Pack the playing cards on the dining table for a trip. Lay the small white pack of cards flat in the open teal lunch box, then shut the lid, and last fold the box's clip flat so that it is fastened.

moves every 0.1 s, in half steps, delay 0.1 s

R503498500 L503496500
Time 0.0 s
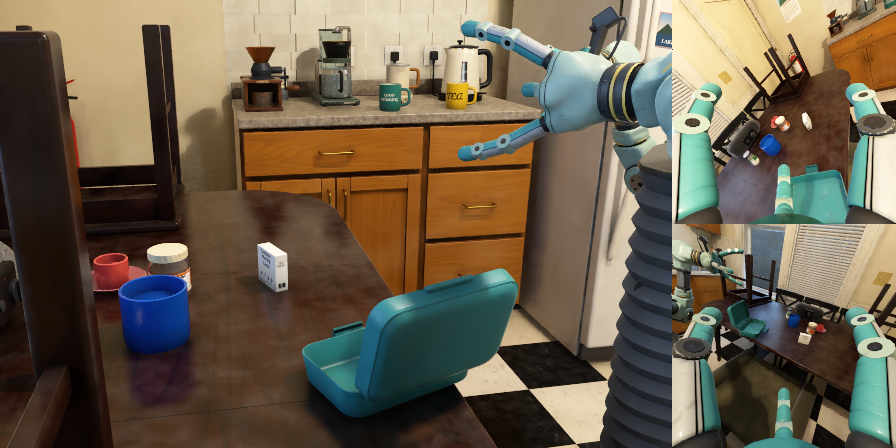C518 R611528569423507437442534574142t500418647i571541647m429541647e685587606 L549522442436507576577504564142t500582647i571459647m429459647e605585394

Le510496490
Le525490475
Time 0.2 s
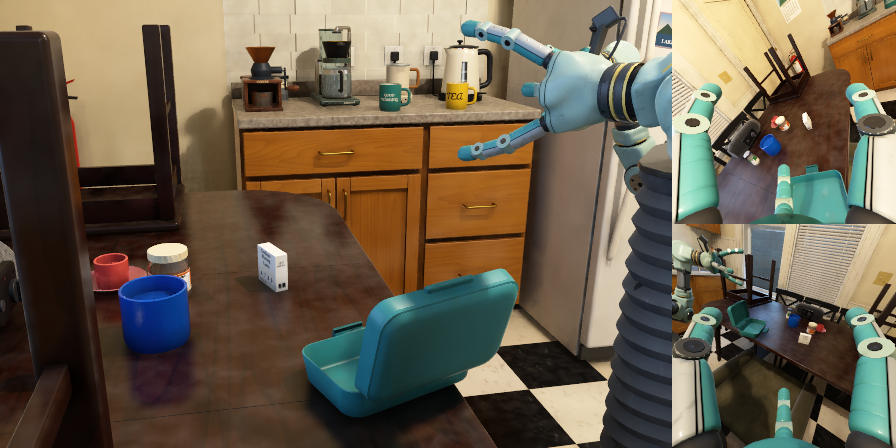C518 R611528569423507437442534574142t500418647i571541647m429541647e685587606 L549522442436507576577504564142t500582647i571459647m429459647e605585394

Le540484460
Le547480453
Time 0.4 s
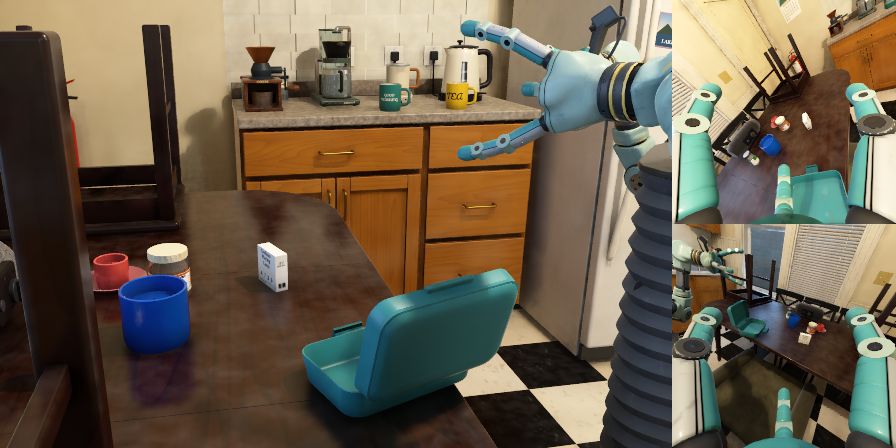C518 R610528569423507437442534574142t500418647i571541647m429541647e685587606 L549522442436507576577504564142t500582647i571459647m429459647e608584391

Le548476452
Le548472452
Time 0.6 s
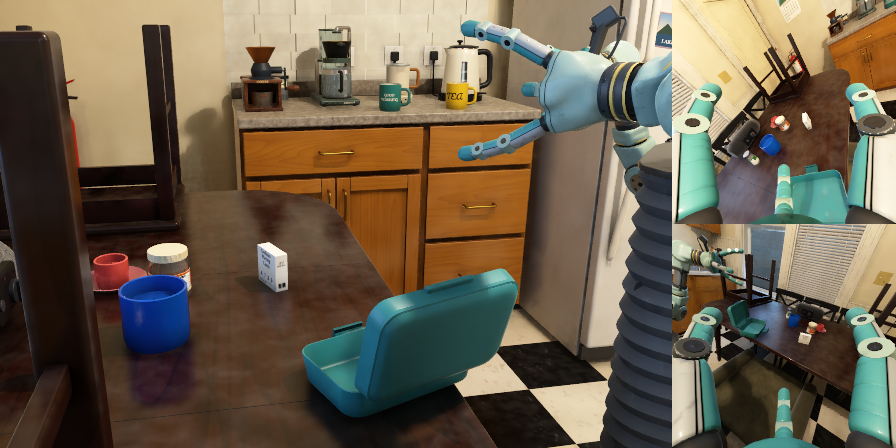C518 R611528569423507437442534574142t500418647i571541647m429541647e685587606 L549522442436507576577504564142t500582647i571459647m429459647e612582387

L503498500e548468452
Le548466455
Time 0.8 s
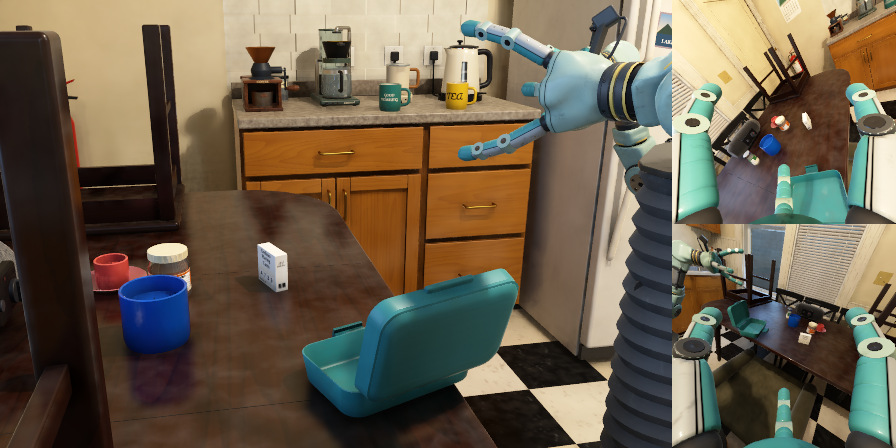C518 R611528569423507437442534574142t500418647i571541647m429541647e685587606 L549522442436507576577504564142t500582647i571459647m429459647e617579383

Le547462456
Le545458458
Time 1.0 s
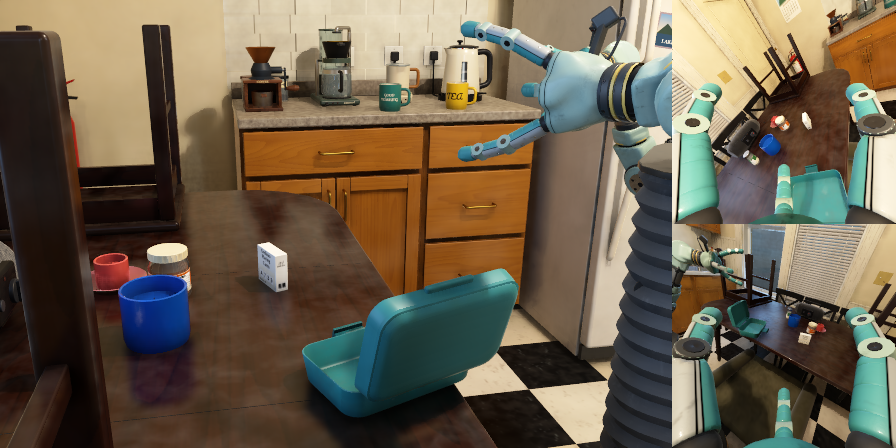C518 R611528569423507437442534574142t500418647i571541647m429541647e685587606 L549522442436507576577504564142t500582647i571459647m429459647e621576379

Le544456459
Le541452462
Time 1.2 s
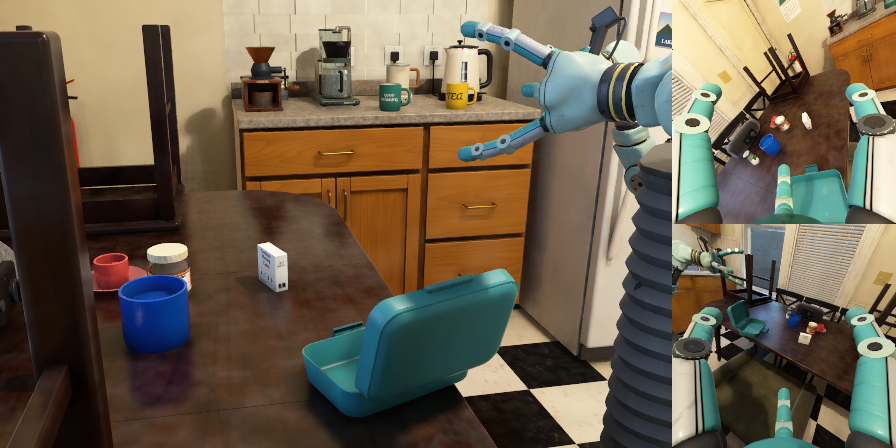C518 R611528569423507437442534574142t500418647i571541647m429541647e685587606 L549522442436507576577504564142t500582647i571459647m429459647e625572375

L504498507500502500500t500492500i493504500m507504500e528462472
L504502521500508497500t500488500i489506500m511506500e500478489
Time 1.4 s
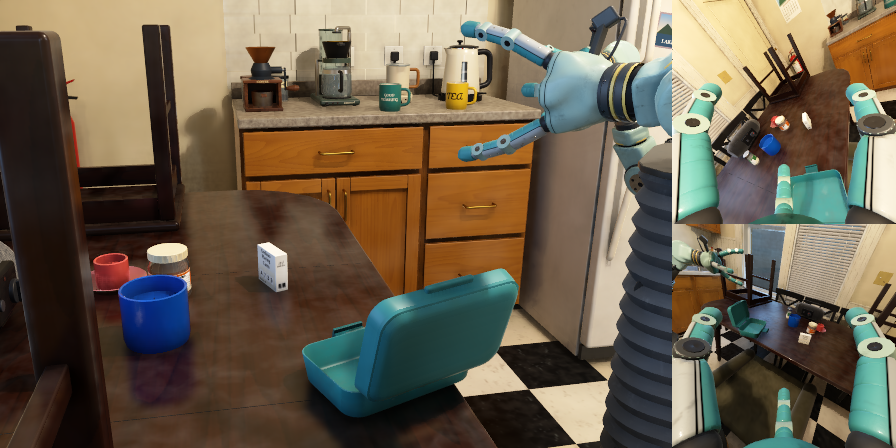C518 R611528569423507437442534574142t500418647i571541647m429541647e685587606 L549522442436507577577504564142t500580647i569460647m431460647e628568372

L506508542501516493500t500489500i490506500m510506500e479490499
L506514565503526489500t500492500i491505500m509505500e462490504
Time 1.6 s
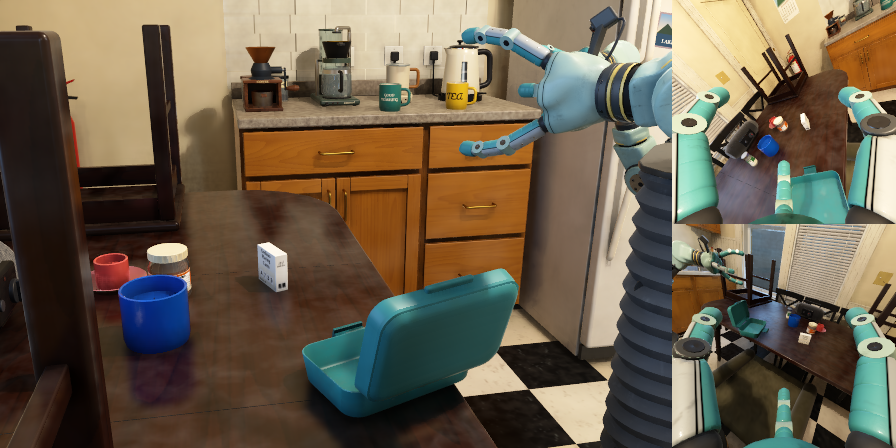C518 R611528569423507437442534574142t500418647i571541647m429541647e685587606 L549523445439508579579502561125t500571647i561465647m439465647e627568372

L507518583504532484500t500494500i492505500m508505500
L508522596506538480500t500495500i497502500m503502500
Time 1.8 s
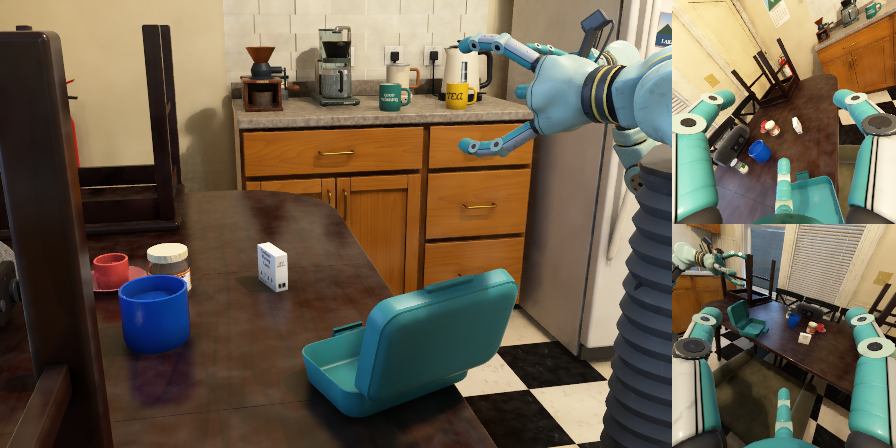C518 R610528569423507437442534574142t500418647i571541647m429541647e685587606 L549525452447510584584498554114t500566647i556468647m444468647e623566372

L510526603507540479500t500495500i497502500m503502500
L513530606509540477500t500498501i490506501m510506501
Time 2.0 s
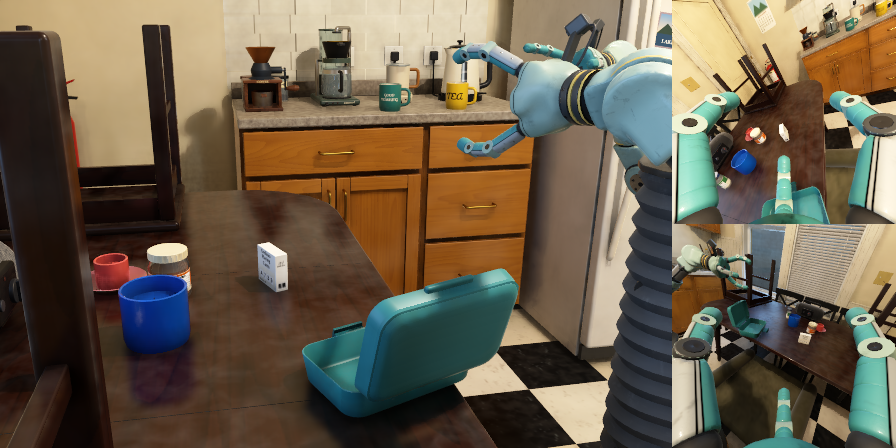C518 R610528569423507437442534574142t500418647i571541647m429541647e685587606 L550527461458511590590492543110t500563647i555469647m445469647e617564373

L515532606509538475500t500502500i499501500m501501500
L517536605510536470500t500499500i497502500m503502500
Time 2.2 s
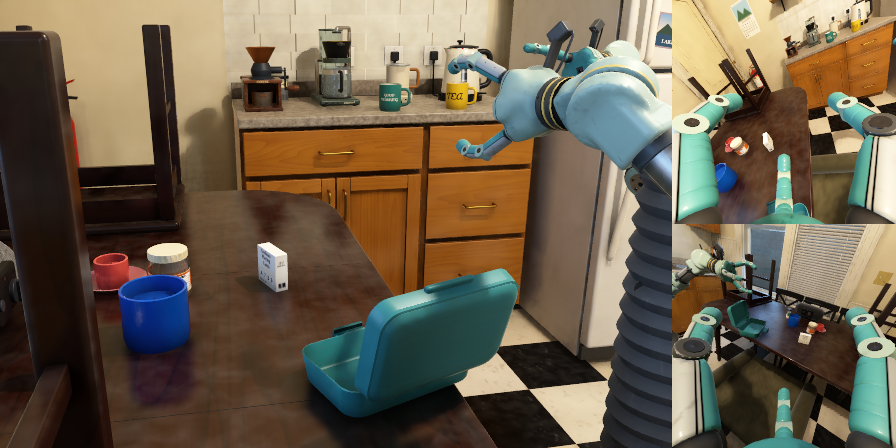C518 R610528569423507437442534574142t500418647i571541647m429541647e685587606 L551530470469511595593484532102t500563648i549472647m451472647e612563375

L520540602510532467500t500498499i503498499m497498499
L521544598511528466500e439476521
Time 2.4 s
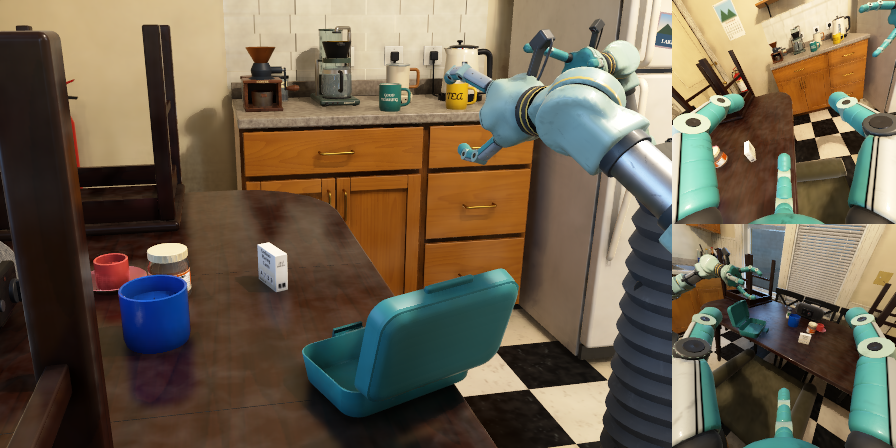C518 R610528569423507437442534574142t500418647i571541647m429541647e685587606 L553534479480510597594474522103t500562647i550471647m450471647e606561376

L524546592511524463500
L525550585510518459500
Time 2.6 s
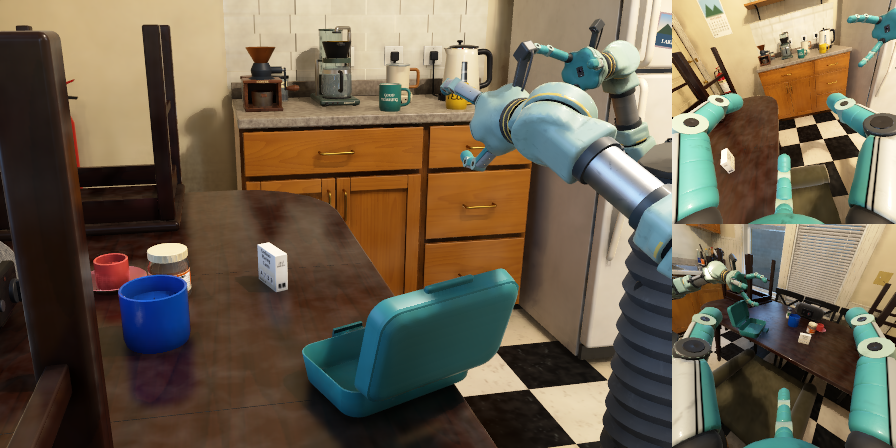C518 R611528569423507437442534574142t500418647i571541647m429541647e685587606 L555538488489509599592464514105t500561647i552470647m448470647e601559378

L527554575510512456500
L527558564509504455500
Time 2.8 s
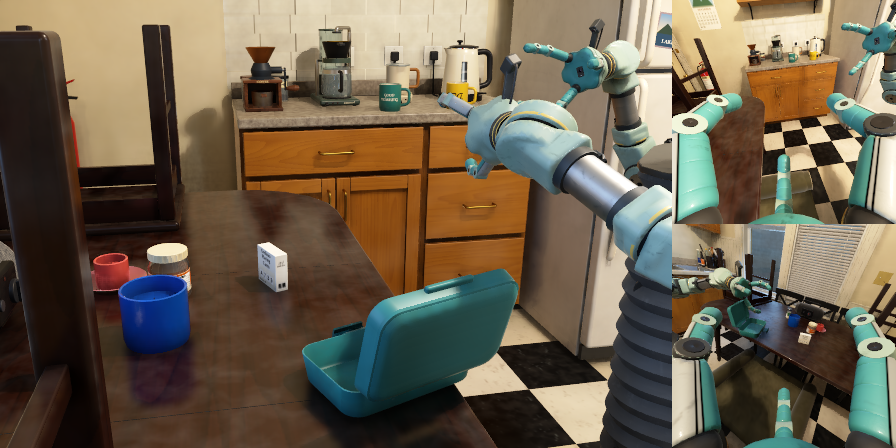C518 R610528569423507437442534574142t500418647i571541647m429541647e685587606 L557542495494507600587452508105t500561647i552470647m448470647e598559380

L525560551509496455500
L523558540510490456500
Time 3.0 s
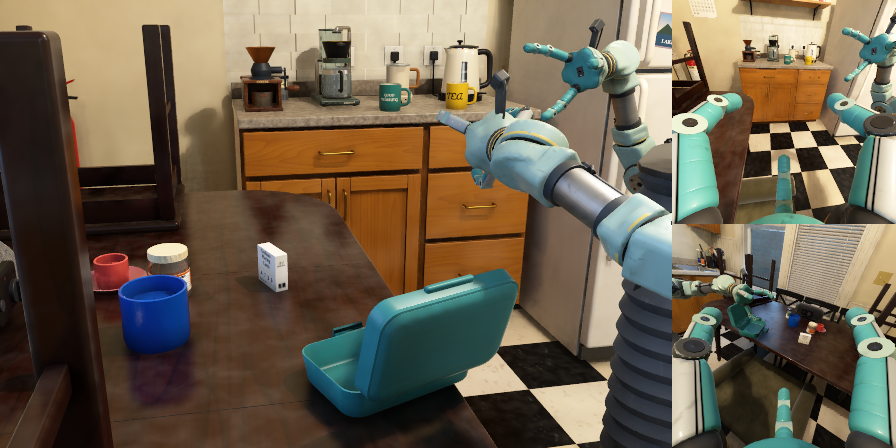C518 R610528569423507437442534574142t500418647i571541647m429541647e685587606 L559548500495505600580440507105t500561647i552470647m448470647e597560382

L517558528509484458500
L510556521510480459500
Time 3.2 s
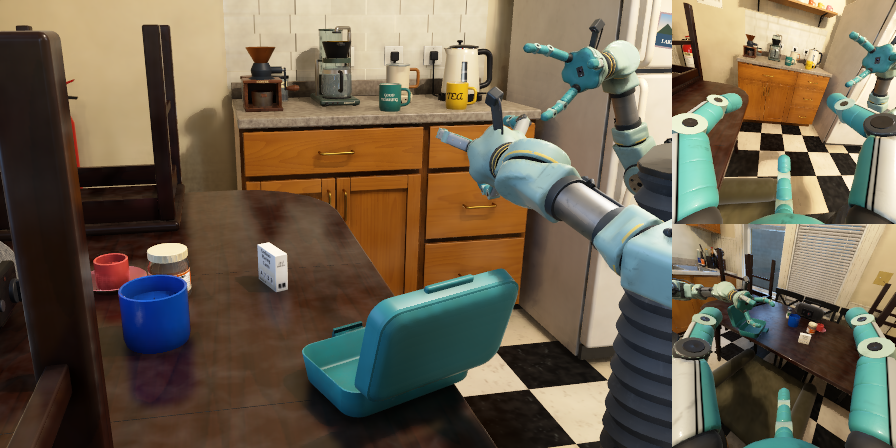C518 R611528569423507437442534574142t500418647i571541647m429541647e685587606 L560553502491503600571430508105t500561647i552470647m448470647e597562382

L501556516510476462500
L494556511513472465500
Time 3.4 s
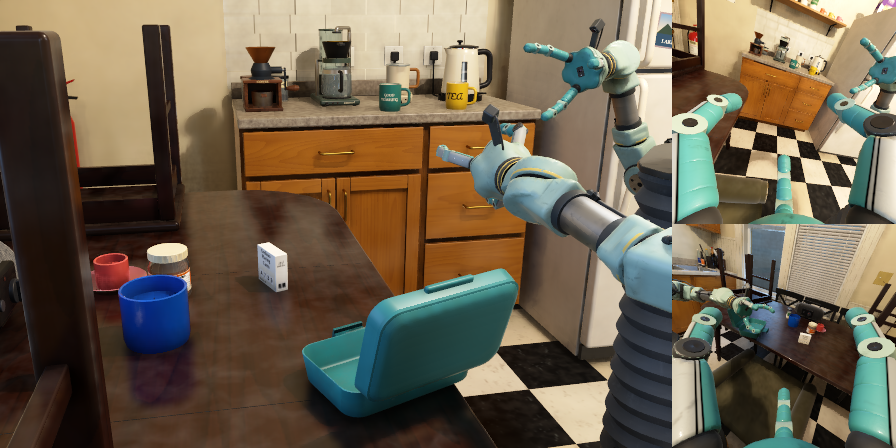C518 R611528569423507437442534574142t500418647i571541647m429541647e685587606 L560558504485501599562422510105t500561647i552470647m448470647e598562382

L490554510514470466500
L483552508514470466500e482494510
